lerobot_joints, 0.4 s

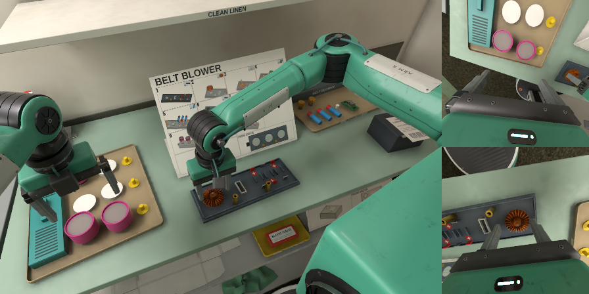R joints 93 3 -98 98 -88 81 -77, 465 117 47, -1 0 -100, 14 99 0, 66. L joints 111 72 -98 114 101 -98 43, 491 390 187, 0 0 -100, 0 -100 0, 110. Torso joints 554. Base. Camera 96 294 610, 62 -35 -70, -52 -85 -4
{"right_j1.pos": 92.8, "right_j2.pos": 3.3, "right_j3.pos": -98.2, "right_j4.pos": 98.0, "right_j5.pos": -88.3, "right_j6.pos": 81.3, "right_j7.pos": -77.4, "right_grip.pos": 60, "left_j1.pos": 111.1, "left_j2.pos": 71.6, "left_j3.pos": -98.4, "left_j4.pos": 114.4, "left_j5.pos": 100.8, "left_j6.pos": -97.8, "left_j7.pos": 43.1, "left_grip.pos": 100, "t1.pos": 554.3, "forward.pos": 0.0, "left.pos": 0.0, "turn_left.pos": 0.0}

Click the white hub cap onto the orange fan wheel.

{"right_j1.pos": 95.9, "right_j2.pos": 16.2, "right_j3.pos": -96.3, "right_j4.pos": 106.3, "right_j5.pos": -85.4, "right_j6.pos": 83.8, "right_j7.pos": -74.1, "right_grip.pos": 60, "left_j1.pos": 111.1, "left_j2.pos": 71.6, "left_j3.pos": -98.4, "left_j4.pos": 114.4, "left_j5.pos": 100.8, "left_j6.pos": -97.8, "left_j7.pos": 43.1, "left_grip.pos": 100, "t1.pos": 554.2, "forward.pos": 0.1, "left.pos": 0.0, "turn_left.pos": 0.0}
